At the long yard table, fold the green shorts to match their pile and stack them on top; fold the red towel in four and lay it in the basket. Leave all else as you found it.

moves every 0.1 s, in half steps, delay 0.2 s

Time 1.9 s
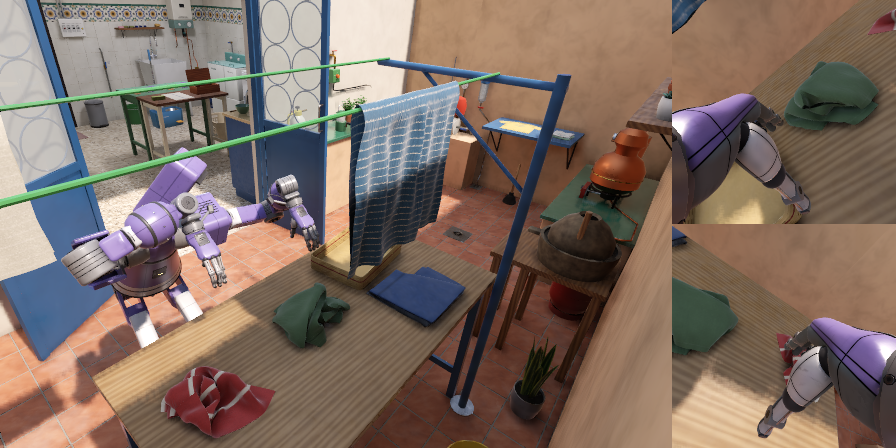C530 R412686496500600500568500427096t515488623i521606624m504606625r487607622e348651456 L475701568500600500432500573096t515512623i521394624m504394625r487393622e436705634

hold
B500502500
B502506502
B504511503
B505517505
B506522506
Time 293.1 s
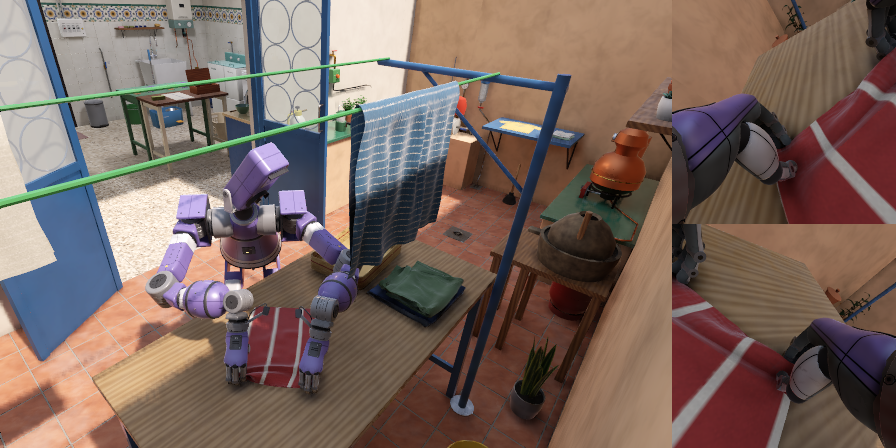C530 R440744449500600503503503400002t517547617i520562623m504566623r488570622e369708500 L489744443499600497524503597026t515472623i521433625m504430625r487433622e520706537

R501508506t501516492i500483494m501492498r500495500 L502508504t505464483i499523491m501513496r500504500
R501508506t501515493i499483495m501492498r500496500 L502506504t504473486i499517493m501511496r500504500
R501508506t501519490i499480493m501490497r500497500 L502504504t503477488i500516494m500508498r500504500
R501508508t501520489i499479492r500498500 L502506504r500504500
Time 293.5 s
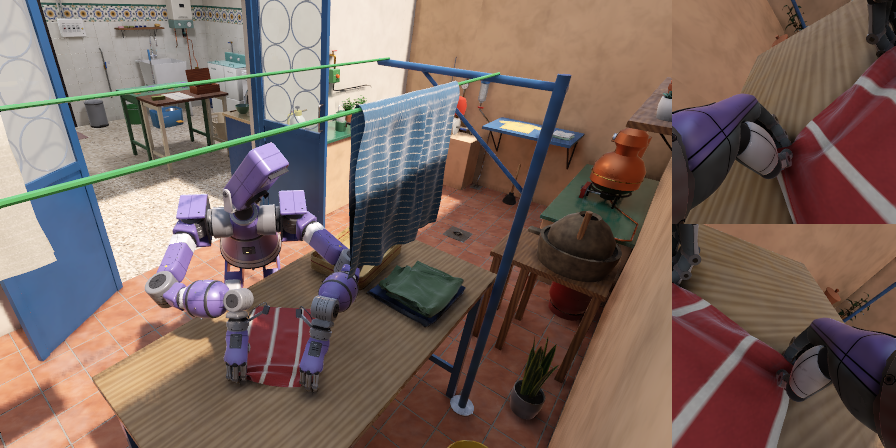C530 R440744450500600503503503400001t518548618i521563624m504563624r488562622e369708500 L489744444499600497524503597000t516456619i520443622m505440622r487437622e521707538

R501510508t502522488i499478491m500489496r500497500 L502506504t503476487i499518493m500507498r500503500
R501508506 L502508505t503475486i497520492m500508497r500504500
R501508506 L502510505m500508497
R499508507i499477491m501489496r500499500 L502510505t505474486i500521492m500509497r500503500
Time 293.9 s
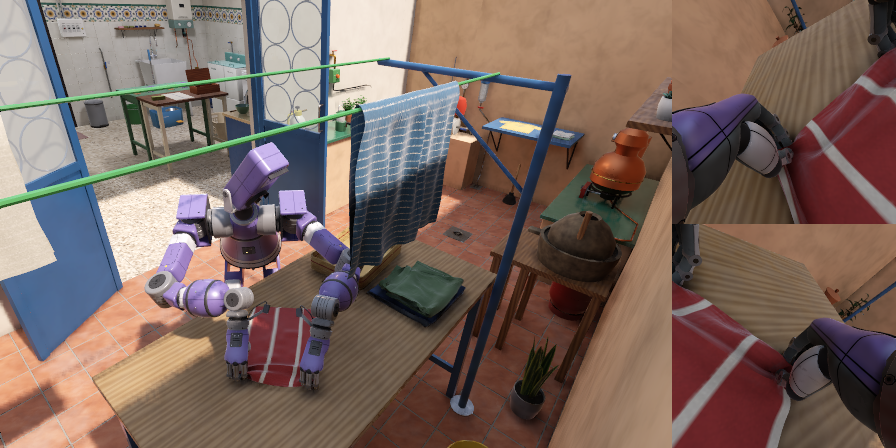C530 R440744451500600503503503400000t518548618i521563624m504562624r488559622e369708500 L489744445499600496524504597000t516455620i521442623m504442623r487442622e521707539

R501510506t502522487i499476491r500499500 Lt506473485i502522491m501509497r500502500
R502508504 Lr500502500
Rt501523486i498476490m501489495r500498500 L501510502t503474485i492520491m501508497r500503500
Ri498475490 Li494521491
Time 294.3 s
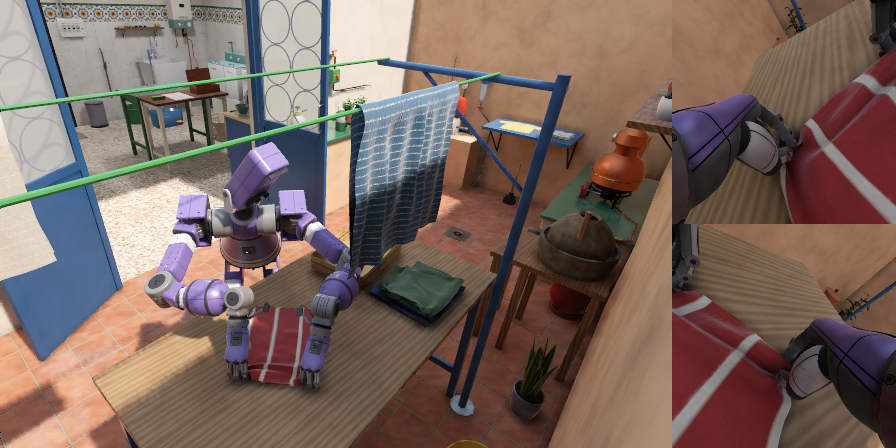C530 R440744452500600503503503400000t519548619i522563625m504560625r488558622e368709500 L490744445499600496524504597000t517454620i527444624m504445623r487445622e522707540

Rt501524486 Lt504473485m501508497r500502500
Rt501524486m500489495 Lt504473484i495522490m501509496r500502500
Rt500525486r500499500 Lt505473484i498524489
Rm500488495 Lt505472483r500502500
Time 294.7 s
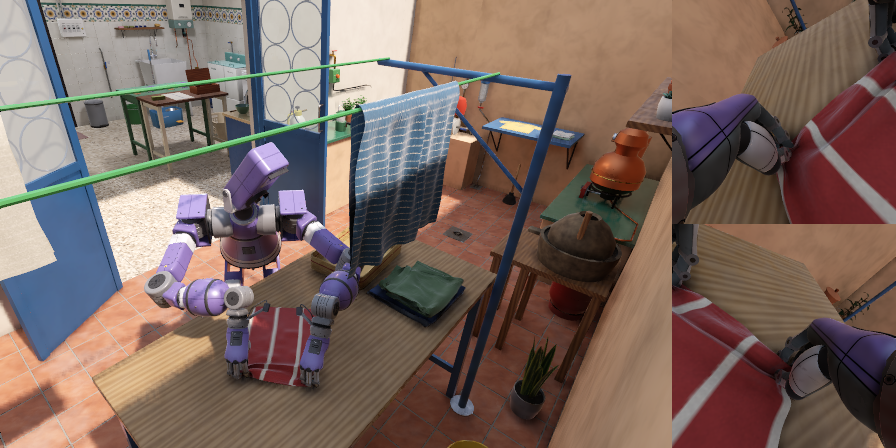C530 R440744452500600503503503400000t519548619i528560625m505560625r488556622e368709500 L489744445499600496525504597000t515453620i521443625m504446623r487447622e522707540

Rt502524486i491480491r500499500
Rr500499500 Lm501510496
Rt503524486i493479491m501487495 Li498525488
Ri497476489r500499500
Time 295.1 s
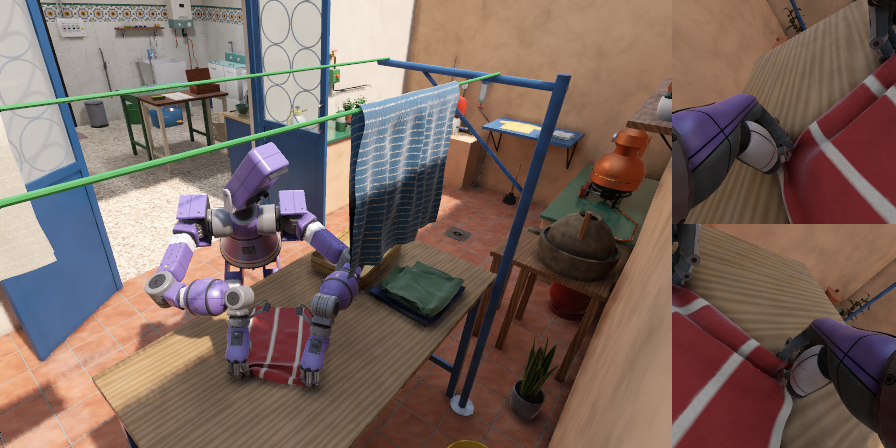C530 R440744453500600503503503400000t514550619i523560625m504560625r488555622e369709500 L490744445499600496525504597000t515453621i521444625m504446624r487449622e522707540

Ri498475489 Lr501501499
Rr500499500
Rt506524486
Rm500486494 Lr500501500
R497506499500500500500 L503508501
R498500501498500501500r500499500 L503504501
R498490501494500501500t506525485 L503492501
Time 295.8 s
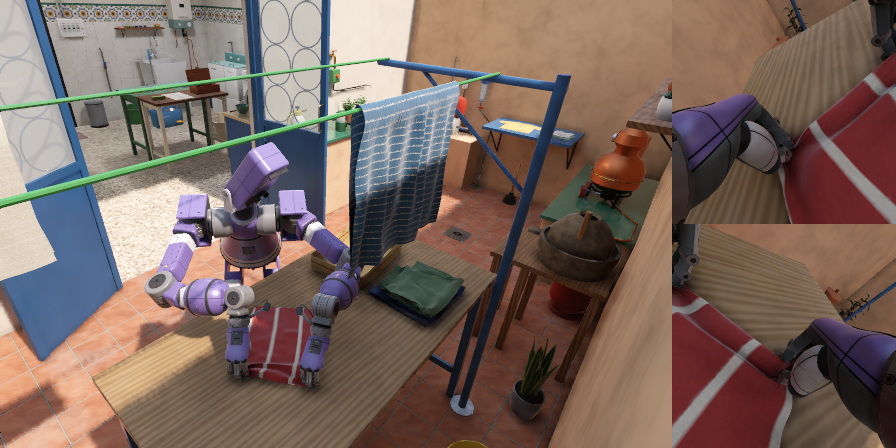C530 R440744452500600503503503400000t514550619i523560626m504560626r488554622e369709500 L490744445499600496525504597000t515453621i522444625m505446624r488449622e522707540

R499476503491498500500i496475488m502486493 L502480504500502500500t505471482
R498466505488498499500i496474488 L501468506496504500500
R499460507487498499500 L502460510494502501500
R500460509487498499500 L503458512494502501500
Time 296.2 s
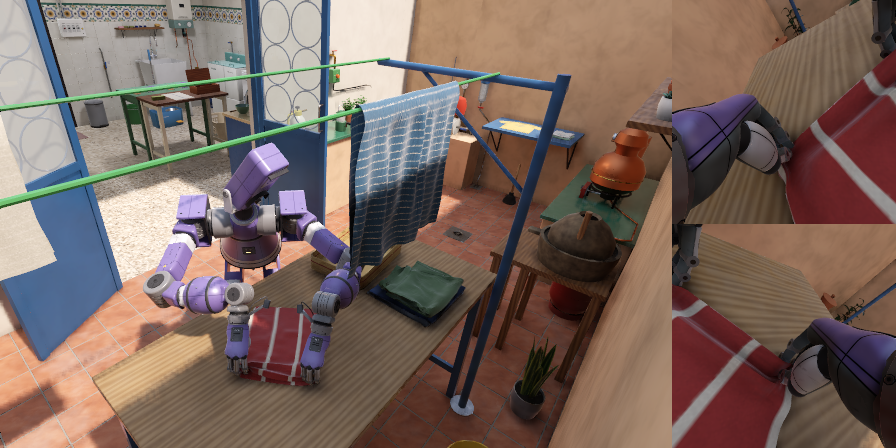C530 R440740453500600498504498400000t515551619i523560626m504560626r488553622e368708500 L490741446499600496525504597000t515453621i522444626m505446624r488450622e523706540

R500462511487498499500m501486493 L503462512493502503500
R499462513487498499500r500499500 L502464514491502504500
R501462517488498499500 L503464516488502503500m500510495
R501468517491500500500 L503468516488502503500
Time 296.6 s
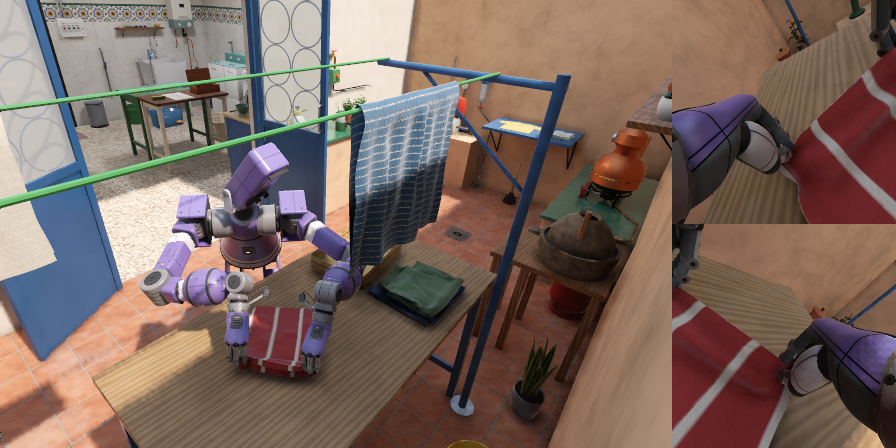C530 R440732454500599488506488401000t514551619i523560626m504560626r488553622e366706499 L490732448497600490527510596000t515454621i522444626m505446624r488450622e525704543

R501474517494500501500e498484496 L503472516490500502500
R501482513494500501500 L503482512493500503500t505470482
R501488506 L501488506
L501494502498500501500
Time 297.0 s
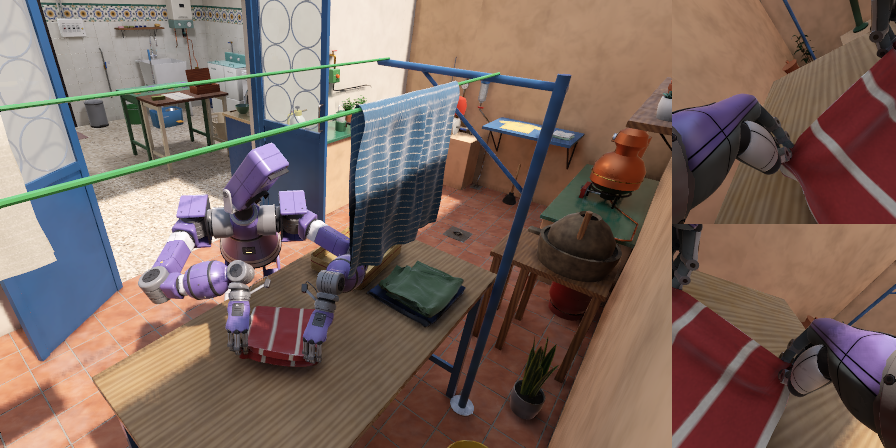C530 R440725458501598481506481402000t514551619i523560626m504560626r488552622e365703499 L491726452495598483527518594000t515454621i522444626m504446624r488450622e529703547

Li497526488r500501500
L500502500
Lm501511495
Lt505469481r500501500
hold
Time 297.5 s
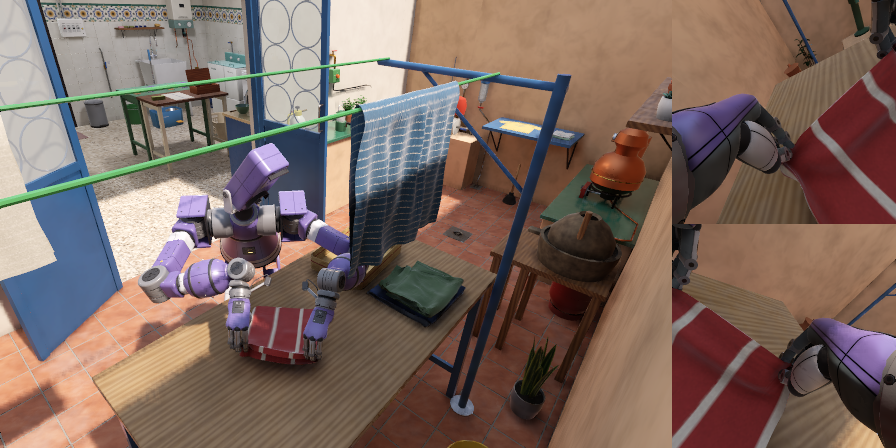C530 R440724458501598480506480402000t514551619i523560626m504560626r488552622e365702499 L491725452495598481527520594000t516454621i522444626m504446624r488451622e530703549

R500498504 L501498502
R501492508497500499500 L501492506498500501500i496526487
R502482514493500499500 L504482514495502502500
R504472523491500500500 L505470522492502501500
R507460530489498500500 L504460529490502502500e521484532
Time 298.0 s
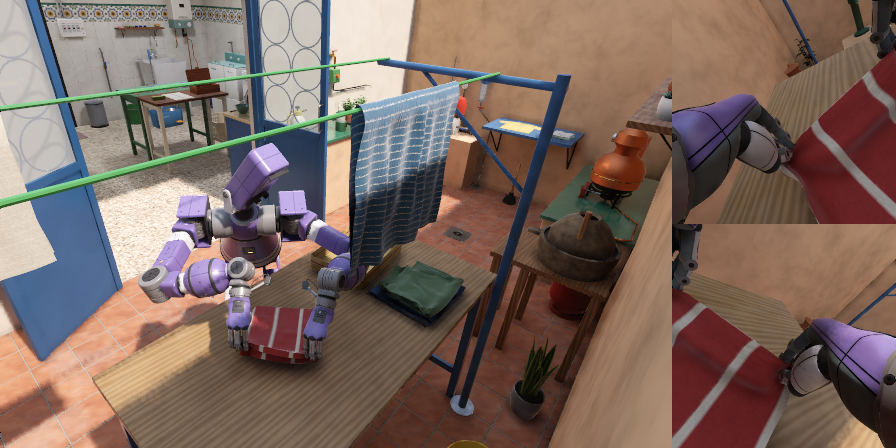C530 R440723459501598479506479402000t514551619i523560626m504560626r488552622e365701499 L491723453494598480527521594000t516454621i523445626m503446624r488452622e531703550

R506452532488498499500 L503452531486502504500
R504450533487498499500 L504448533487502506500
R501448532487498499500e503466497 L501448532487502506500
R500446529486498498500e497446497 L501444530486500504500
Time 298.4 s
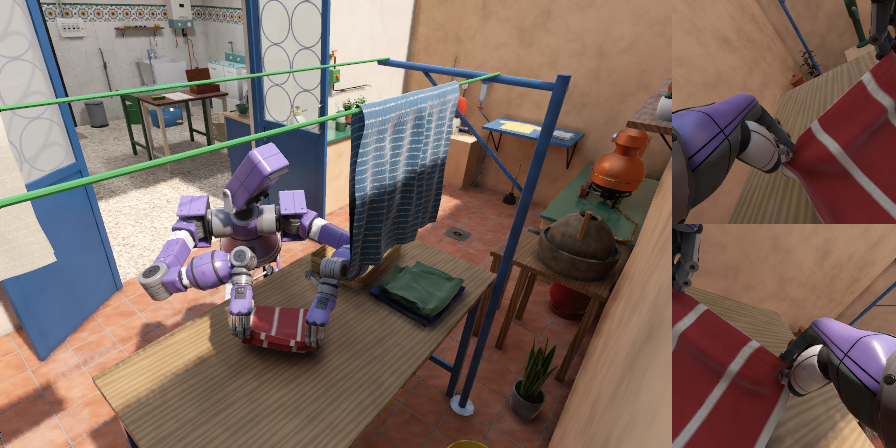C530 R441715464502596472507472404000t514551619i523560626m504560626r488552622e366698498 L492715458492596473528528592000t516454621i523445626m503446624r488452622e535700556

R496444524486498498500e489432500 L498444529486500504500
R493442519486498498500e485422505 L495442528486500504500
R490442516487498499500e480420509 L494442525486500504500
R489444514487496499500e477426513 L493444523486498504500
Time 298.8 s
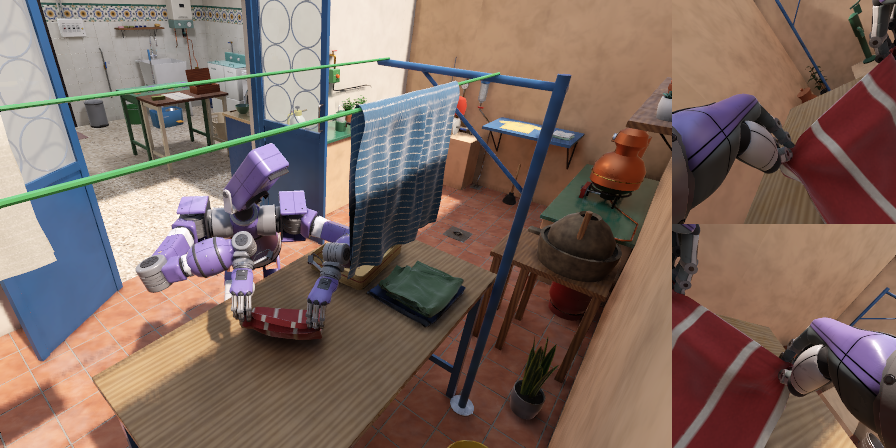C530 R441702471504592460508460409000t514551619i523560626m504560626r488552622e365684498 L491702465488592462527540588000t516454622i523445626m503446624r488452622e539697564

R488442512486494498500e476440515 L492442521486496504500
R488442512486492498500 L492442521486496504500
R489444509487492499500 L491444519487494506500
R490440507488490499500 L490442518486492504500
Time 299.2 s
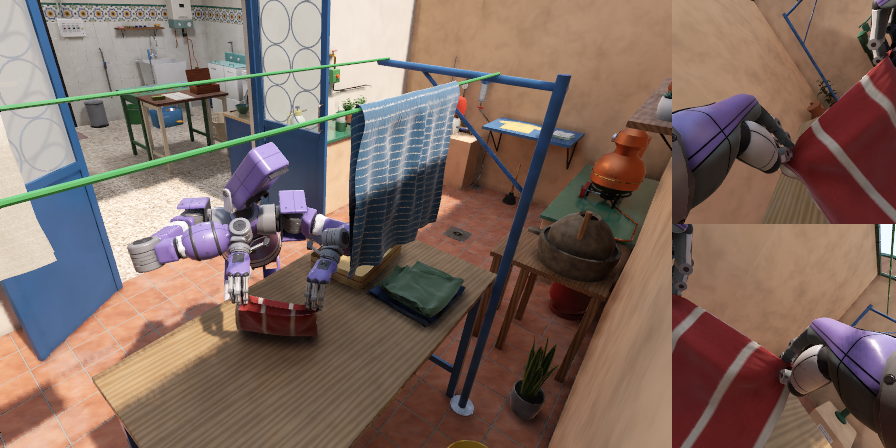C530 R439691473506587452510451413000t514551619i523561626m504560626r488552622e361672500 L490691469487588454525548584000t516454622i523445626m503446624r488452622e540695567

R489440505488490499500 L489442518488492503500
R485440500488490497500e469478514 L482440515488492503500
R481444491488490497500 L477442508488492503500e494480481
R472448482490490498500 L470448501490492502500
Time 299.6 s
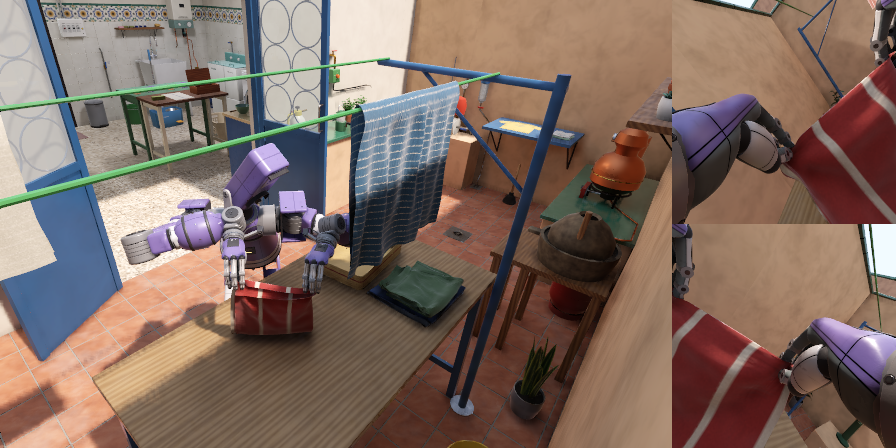C530 R437678474510583444515444419000t515551619i523561626m504560626r488552622e356668502 L488678473487582445519557580000t516454622i523445626m503447624r488452622e540693567

R467452475492490497500 L466454493492490501500
R463458471492490497500e452518511 L462458489492490501500
R462462469493490499500 L463462486494490501500
R461466467493492499500 L464466483494490501500
